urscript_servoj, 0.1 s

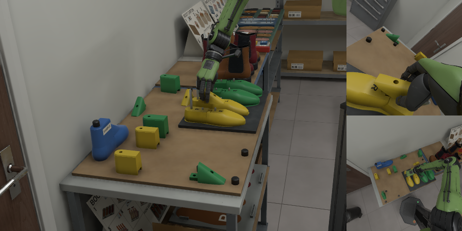R joints -55 74 90 14 45, 267 -481 129, 11 -10 -99, 86 51 4, 26, tips 17 27 124, 27 71 126, 7 66 124, -10 43 56. Torso joints 942. Base. Camera 1203 743 746, -49 -77 -41, -83 56 -7
servoj([-0.9685, 1.2941, 1.5665, 0.2374, 0.7847])
rq_move(185)
set_thumb([0.017, 0.027, 0.124])
set_index([0.027, 0.071, 0.126])
set_middle([0.007, 0.066, 0.124])
set_ring([-0.010, 0.043, 0.056])
set_torso([0.942])
set_base([0.000, 0.000, 0.0000])

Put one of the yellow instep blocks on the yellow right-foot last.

servoj([-0.9706, 1.2975, 1.5693, 0.2326, 0.7868])
rq_move(224)
set_thumb([0.023, 0.069, 0.103])
set_index([0.021, 0.041, 0.114])
set_middle([0.006, 0.050, 0.117])
